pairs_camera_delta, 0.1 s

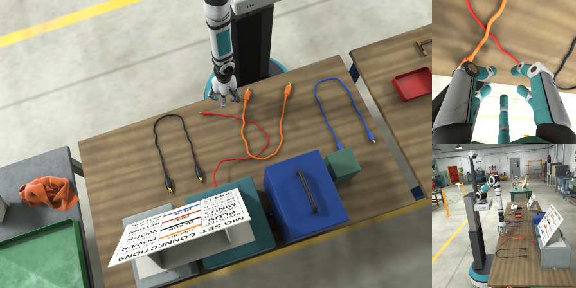R 37 -205 1527, 4 37 93, -91 -36 18, 54, tips 0 -35 146, 33 -11 147, 21 28 146, -20 28 147, -33 -10 147. Base. Camera 1490, -10 -32 -94

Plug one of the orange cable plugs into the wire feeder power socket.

position x=+9 y=-4 z=-2 rotation rx=+0.2 ry=-1.6 rz=-9.6 grip=-1 thumb thumb_x=+0 thumb_y=+0 thumb_z=+0 index index_x=+1 index_y=+0 index_z=+0 middle middle_x=+0 middle_y=+0 middle_z=+0 ring ring_x=+0 ring_y=+0 ring_z=+0 little little_x=+0 little_y=+0 little_z=+0 | base forward=+0 left=+0 turn_left=+0.0
